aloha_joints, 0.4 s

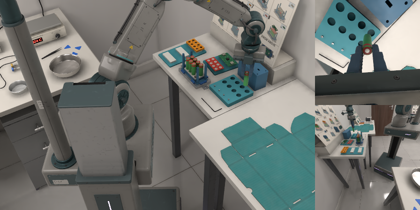R joints 35 46 -40 93 34 54 -73, 316 -491 916, 0 0 -100, -25 -97 0, 17. Torso joints 523. Base. Camera -835 -232 1899, 71 6 -70, 2 -100 -6
[0.619, 0.797, -0.700, 1.623, 0.600, 0.947, -1.275, 0.15, 0.523, 0.000, 0.000, 0.000]

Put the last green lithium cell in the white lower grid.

[0.387, 0.638, -0.784, 1.772, 0.534, 0.961, -1.136, 0.00, 0.524, 0.000, 0.000, 0.000]
